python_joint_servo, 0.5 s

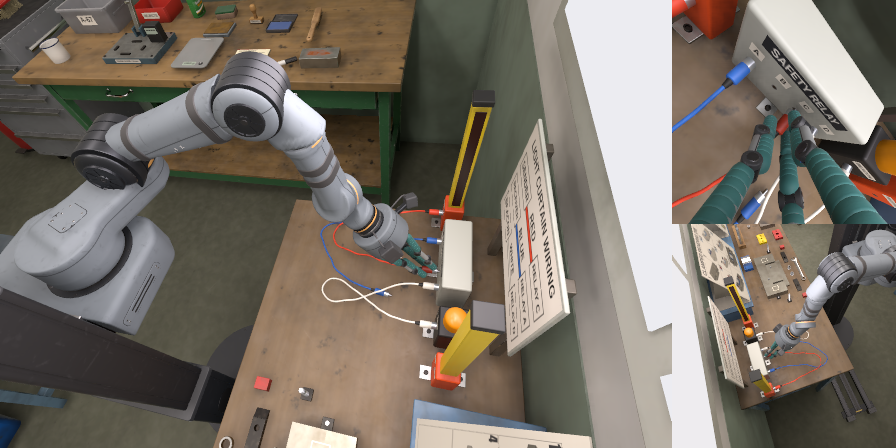R joints 19 64 64 103 17 -27 93, 249 -583 64, 0 -59 -80, 0 -80 59, 17. Torso joints 907. Base. Camera -110 -546 794, 51 22 -83, 20 -97 -13
arm.servo_j([0.334, 1.123, 1.112, 1.805, 0.294, -0.478, 1.621])
arm.gripper.move(0.017)
torso.move(0.907)
base.move(0.000, 0.000, 0.000)

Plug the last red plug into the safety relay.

arm.servo_j([0.371, 1.086, 1.134, 1.741, 0.300, -0.441, 1.594])
arm.gripper.move(0.000)
